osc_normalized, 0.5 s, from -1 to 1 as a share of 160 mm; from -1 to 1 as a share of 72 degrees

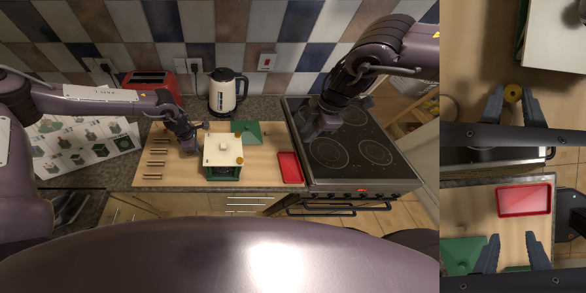R 435 -298 224, 0 0 -100, -100 0 0, 34. L 472 99 57, 1 -24 -97, -100 -4 0, 24. Base. Head 0 57. Camera 127 -1 628, 54 0 -84, 0 -100 0

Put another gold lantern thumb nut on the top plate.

[0.000, 0.004, 0.001, 0.000, 0.000, 0.000, 0.39, 0.023, 0.145, 0.605, 0.000, 0.003, 0.263, 0.67, 0.000, 0.000, 0.000, 0.000, 0.000]
